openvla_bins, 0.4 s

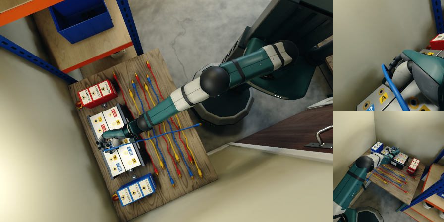R -280 185 891, -42 88 21, -90 -44 3, 0, tips 19 37 105, 19 54 107, 7 44 65. Base. Camera 1032, -1 -12 -99

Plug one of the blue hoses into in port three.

130 124 121 128 128 128 38 127 115 131 126 140 131 127 129 132 128 128 128
